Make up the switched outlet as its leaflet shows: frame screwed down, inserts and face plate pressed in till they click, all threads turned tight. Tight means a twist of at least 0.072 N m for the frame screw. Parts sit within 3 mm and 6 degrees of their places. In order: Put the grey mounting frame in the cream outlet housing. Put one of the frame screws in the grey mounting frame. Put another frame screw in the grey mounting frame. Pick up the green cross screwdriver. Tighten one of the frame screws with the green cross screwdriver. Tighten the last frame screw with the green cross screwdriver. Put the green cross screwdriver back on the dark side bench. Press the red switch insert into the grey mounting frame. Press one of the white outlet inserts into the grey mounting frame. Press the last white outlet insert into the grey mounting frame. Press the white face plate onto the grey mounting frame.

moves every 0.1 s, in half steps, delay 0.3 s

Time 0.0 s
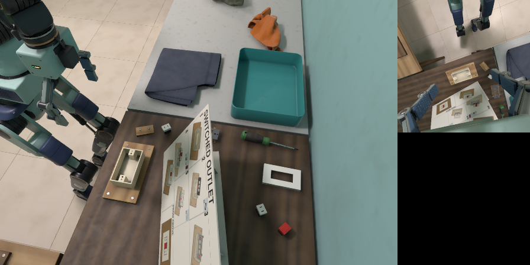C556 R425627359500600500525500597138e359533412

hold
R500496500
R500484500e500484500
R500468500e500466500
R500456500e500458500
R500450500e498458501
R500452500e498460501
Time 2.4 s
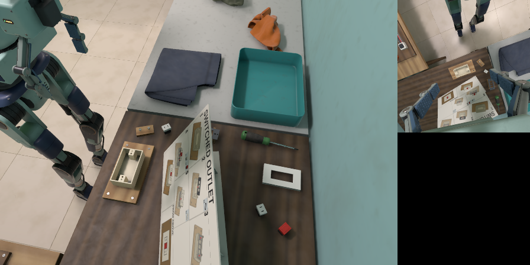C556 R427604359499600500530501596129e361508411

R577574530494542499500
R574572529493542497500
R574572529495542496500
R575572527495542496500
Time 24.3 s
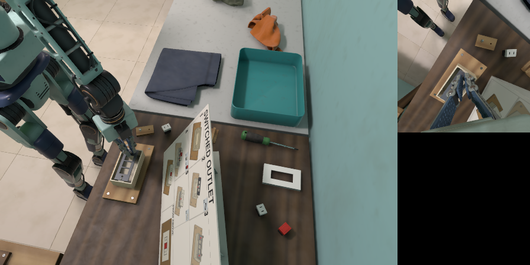C556 R444683356500600500588500547007e402542386

R501504497498616501500
R501504497500614500500e522508531
R501504497500614500500
R501504497500614500500
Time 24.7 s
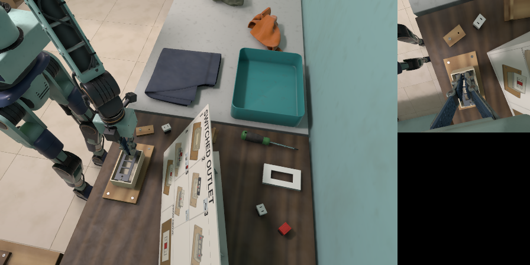C556 R444683356500600500593500463007e408543394

R501504497498616501500
R501504497498614501500
R499504498500614500500
R499504498500616500500
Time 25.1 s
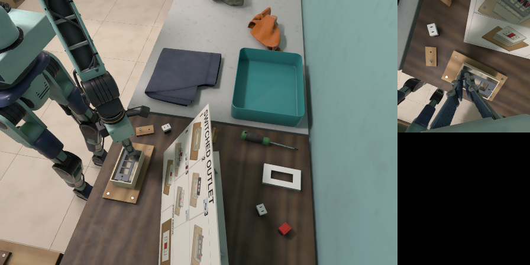C556 R444683356501600501542500409007e411544399

R499504498501614502500
R499504498501606502500
R500504500500568500500
hold
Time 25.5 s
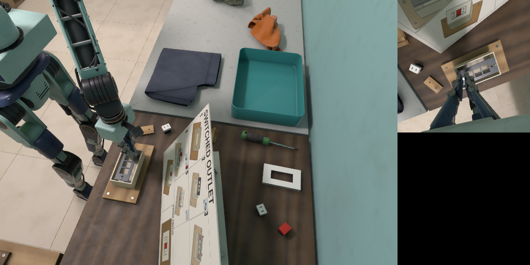C556 R444683355501600500449500414007e417549409

hold
hold
R500504500500502500514
hold
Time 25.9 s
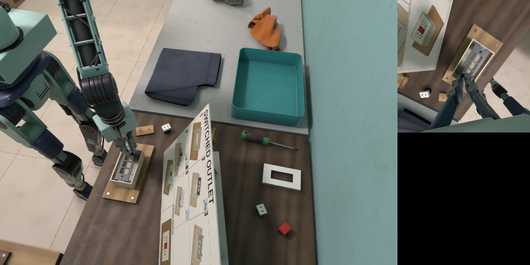C556 R444683355501600500419501441007e419551412

hold
hold
hold
hold
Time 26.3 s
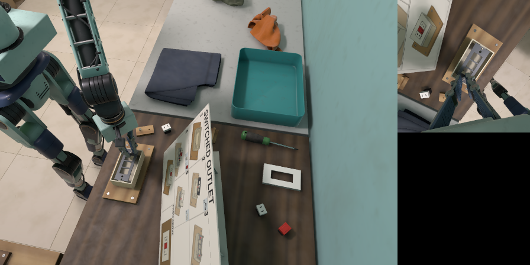C556 R444683355501600500419501442018e419551412

R500488500
R500474500500496500540
R500464504500482500540
R501464509498466501540
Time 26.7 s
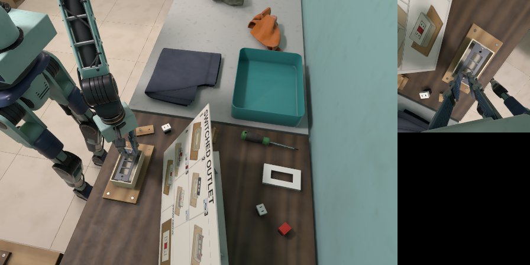C556 R444683355501600500419500442021e419550412

R501478513498450501540
R501494516501438502528
R501502516501434502500
R502502518500434500500
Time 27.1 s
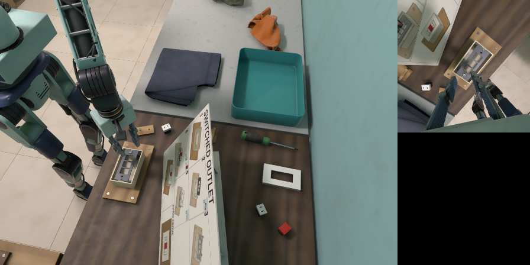C556 R444677356501600500428500431048e416546414

R502500518500434500500
R500502519500432500500
R501502516500434500500
R502500518500434500500
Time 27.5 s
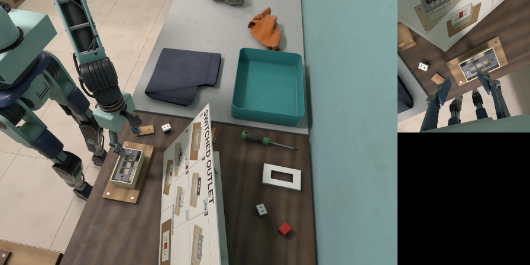C556 R444676360500600500469500405076e413542412

R502502518500434500500
R502502518500434500500
R502502518500434500500
R500502519500434500500
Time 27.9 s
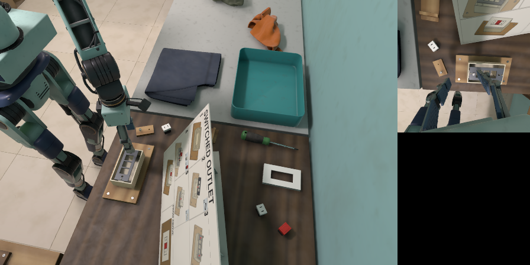C556 R444676364500600500520500402076e411539410

R502500518500432500500
R501500516501434502500
R499502517501436502500e487492480
R502502518500434500500
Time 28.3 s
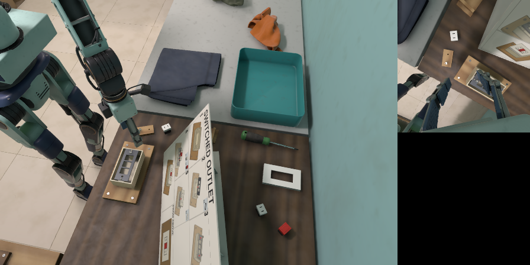C556 R445677368500600499566499425076e408537407

R502502518500434500500
R502502518500432500500
R502502518500434500500
R500500519500434500500
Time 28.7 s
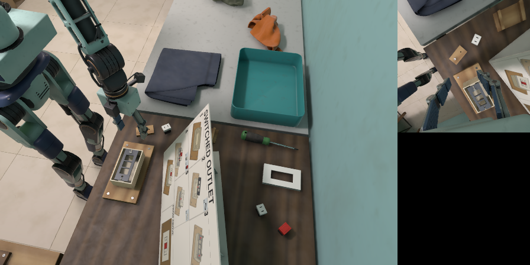C556 R445677372500600500594500467076e405535403

R500500519500434500500
R502502518500434500500
R501502516501434502500
R502502518501434502500
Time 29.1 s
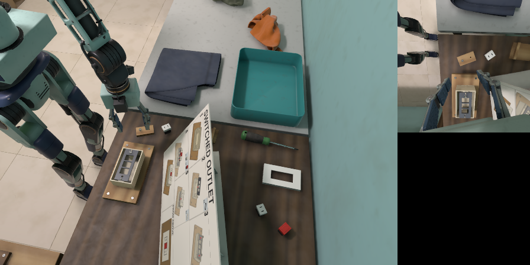C556 R445677376500600499598500518076e403534401

R502502518500434500500
R502502518500434500500
R501500516500438500500
R499502514500444500500
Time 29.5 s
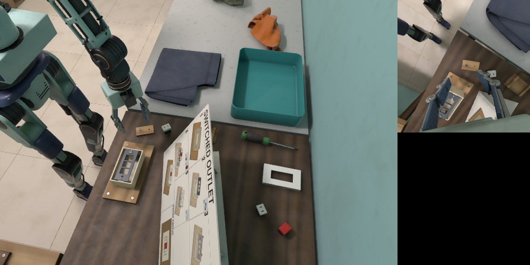C556 R445678380500600500572500569076e401533398

R501508513500452500500
R502514511500460500500
R500526504500478500500
R499534503501492502500
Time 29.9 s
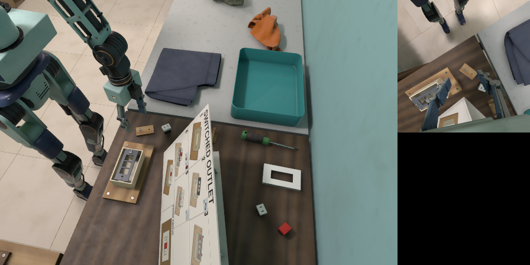C556 R445678384500600499534501594076e400534395

R500530500
R500518500
hold
hold
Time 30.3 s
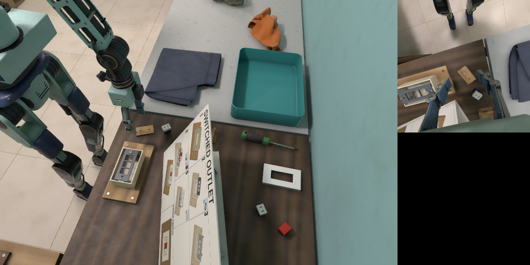C556 R445684385499600500519500598076e404538394

hold
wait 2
R500508500501500497460
R500516500501500497460
R498520501500500500460
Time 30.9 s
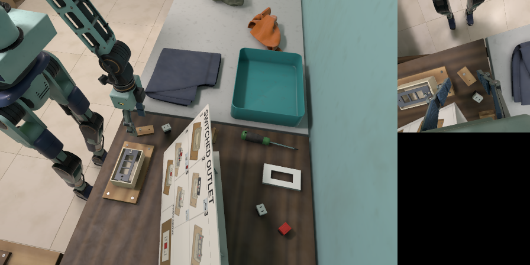C556 R445686385499600500519500598076e404538393

R501520502500500500460
R501520502500500500468
R500520500
R500516500
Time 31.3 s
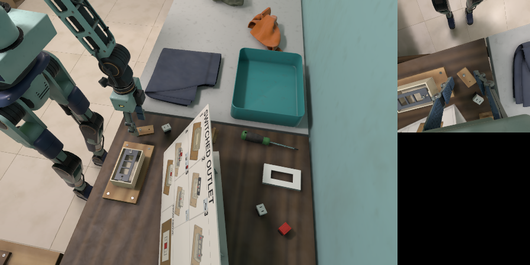C556 R445689385500600500519500598045e406541393

R500510500
R500506500
hold
hold
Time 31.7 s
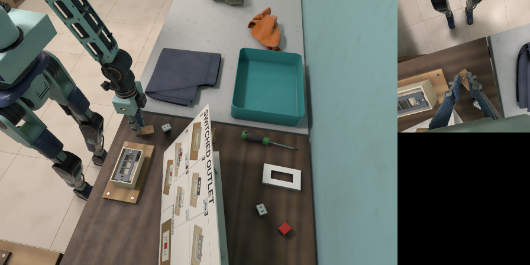C556 R445693385500600500519500598020e408543392

R499500498500502500480
hold
R500500500500500500500
hold
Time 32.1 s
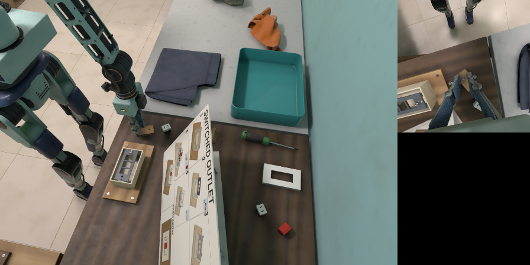C556 R445693385500600500519500598020e408544392

hold
hold
hold
hold
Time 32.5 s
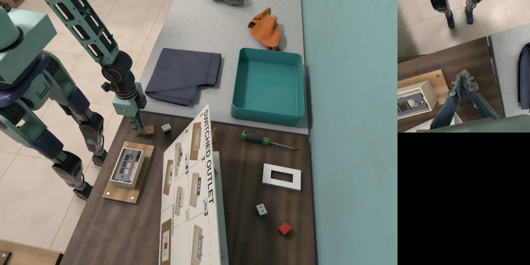C556 R445693385500600500520500598007e408544392

R500486500
R500470500
R500446500
R499426498500496500500
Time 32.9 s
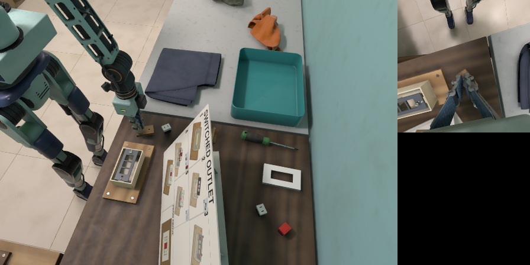C556 R445693385500600500520500598007e408544392

R496422486500480500500
R497432472501462502500
R497460460501446502500
R495488454500436500500
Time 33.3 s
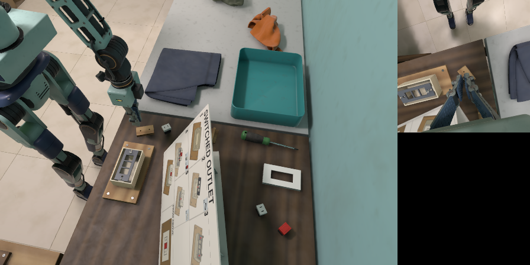C556 R445680385501600500517500599007e402536394

R496500451500430500500
R496500451500430500500
R495500449500430500500
R495500449498432501500
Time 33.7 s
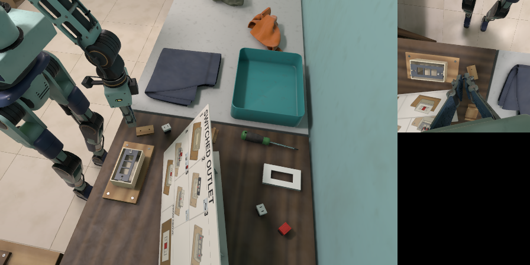C556 R444672374500600500467500595007e392532385

R496500451497432499500e472520451
R494500452499432498500e470520451
R493500450500432500500
R496500451500430500500
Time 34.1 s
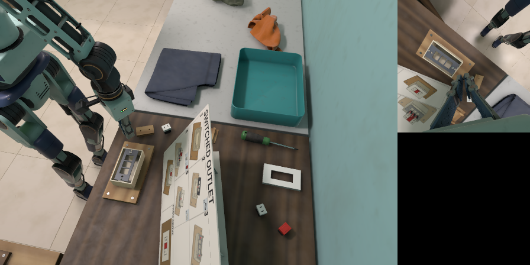C556 R443672363500600500423500564007e386536374

R496500451500428500500
R495498449498430501500
R495500449497432499500
R496500451499432498500
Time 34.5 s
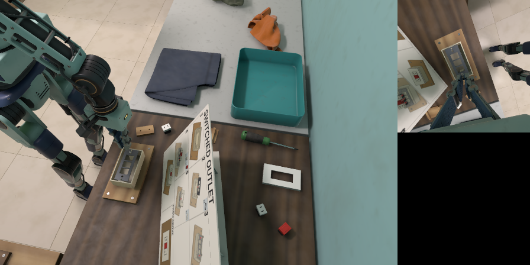C556 R442672352500600500401500516007e380541364

R495500454500434500500
R494500459500440500500
R497502464500450500500
R497506469498458501500
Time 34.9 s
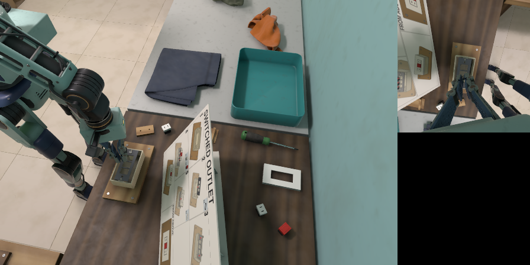C556 R441672342500600500404500471007e375545358

R498520482498474501500
R500530493500488500500
R499526498
R499516498
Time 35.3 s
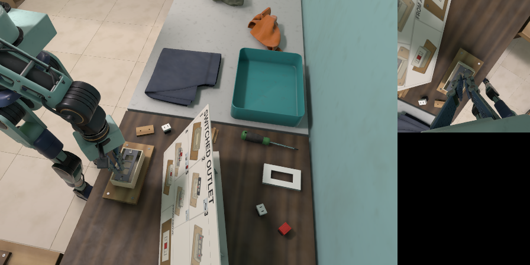C556 R440674335500600500421500438007e372551352

R500508500
hold
hold
hold
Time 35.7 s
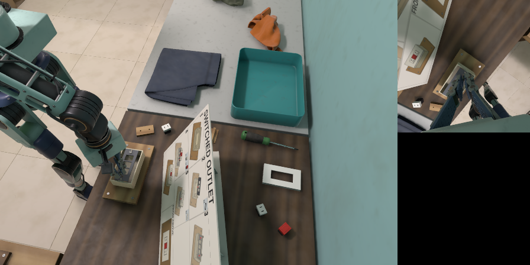C556 R440678334500600500422500437007e372554351

hold
R500502500
R501506502
R501508502
R500510500498500501500
R500510500
R500510500
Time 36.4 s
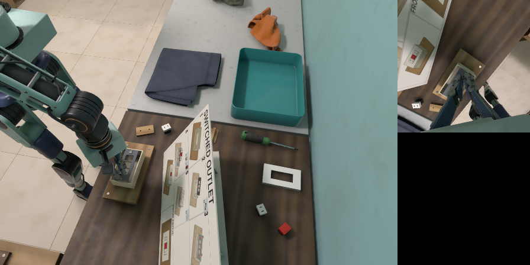C556 R440679335500600500422500437007e373555351

R500508500
R500506500
R500504500
hold
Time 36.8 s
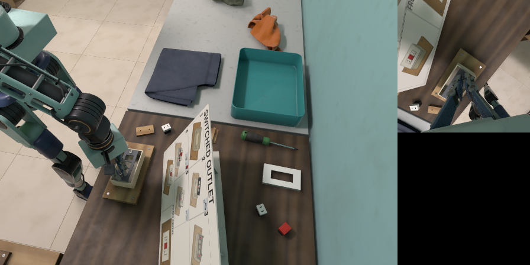C556 R440681335499600499422499437007e374556351

hold
R500506500
R501510502
hold
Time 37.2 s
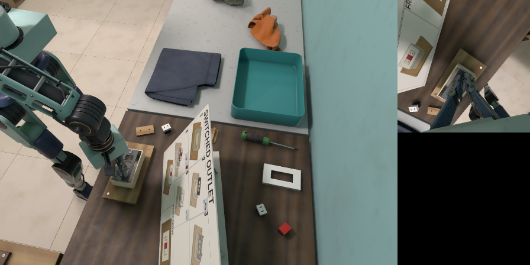C556 R440682335499600499422499437007e374556351

R501502502500508500500
R501502502500548500500e506496506
R501502502500590500500
R501502502500608500500
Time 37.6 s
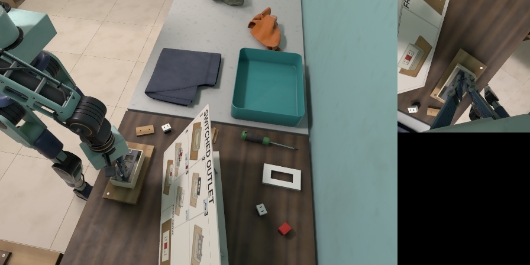C556 R440683335500600499421499439007e375556351

R501502502499612498500
R501502502499614498500
R501502502500614500500
R501502502500612500500
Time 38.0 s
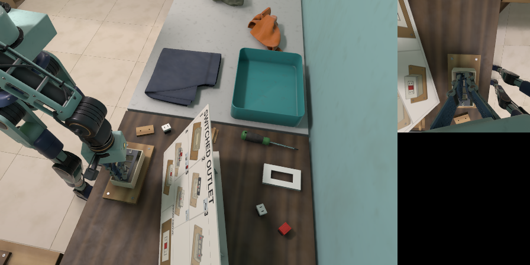C556 R440683335500600500400500510007e379553355

R503502501500614500500
R503502501500612500500
R503502501499612498500
R503502501499614498500
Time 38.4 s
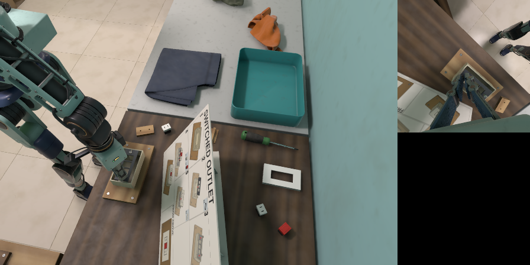C556 R440683335500600500444500583007e385549361

R503502501500614500500
R504502500500614500500
R504502500499612498500
R503502498499614498500e527498528
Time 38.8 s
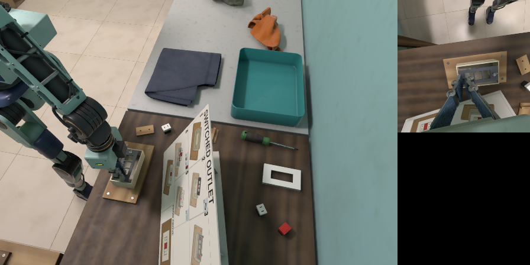C556 R440683335500600500516500599007e390547366

R503502498500612500500
R503502498500612500500
R502502499497610499500
R502502499497614499500
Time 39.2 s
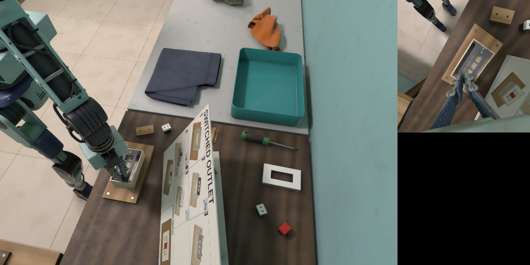C556 R440683335500600500586500551007e396547372

R502502499500612500500
R502502499500612500500
R502502499497614499500
R502502499497614499500
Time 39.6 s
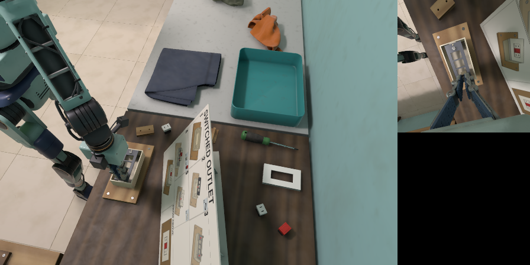C556 R440683335500600500595500469007e403547380

R502502499500612500500e524512528
R502502499500614500500
R500502500500614500500
R500502500499612498500
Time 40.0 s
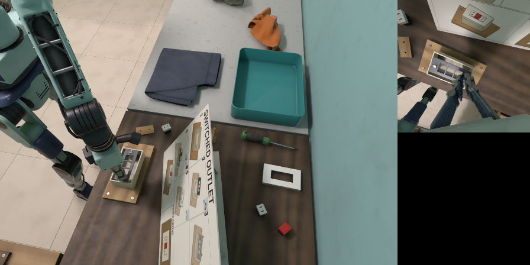C556 R440683335500600500538500408007e409549387

R500502500498610501500
R500502500500614500500
R501502502500606500500
R501502502500564500500
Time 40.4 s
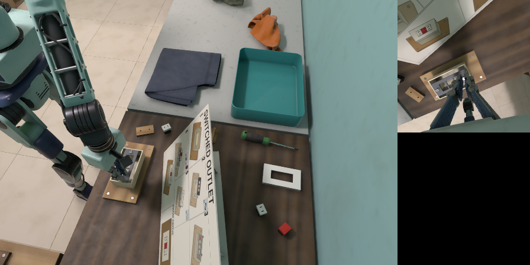C556 R440683335500600500445500416007e416554394

hold
R501502502500502500500
hold
R501502502500500500514
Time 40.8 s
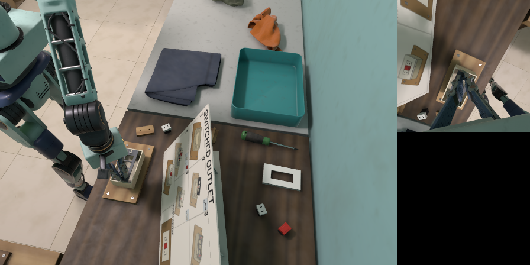C556 R440683335500600500411500454007e419556398

hold
hold
hold
hold
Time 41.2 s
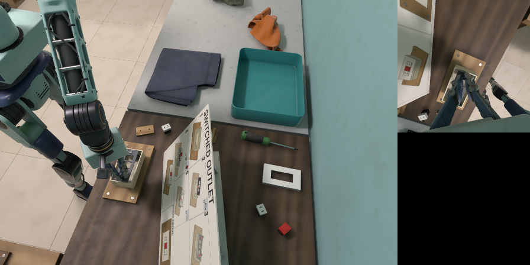C556 R440683335500600500411500454012e419556398

hold
hold
R500486500
R503472501500498500535
R513452511500488500500
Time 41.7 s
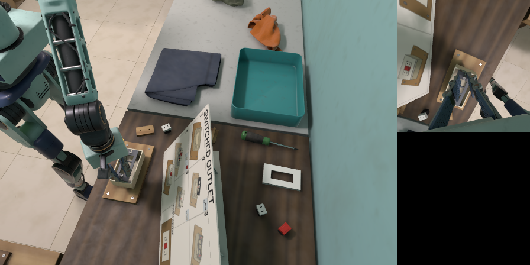C556 R440684335500600500411500454021e419557398

R526436524500474500500
R546432540500458500500
R558434553500444500500
R564438555499440498500
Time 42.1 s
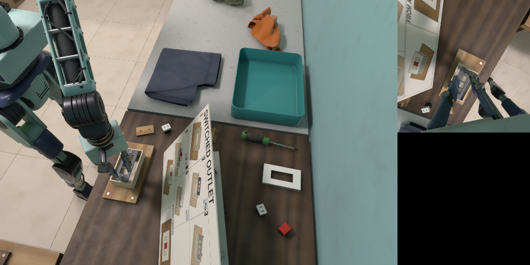C556 R442676336500600500415500448035e417553400

R565436556501440497500
R564438555502440499500
R565438556500440500500
R565436556499440498500
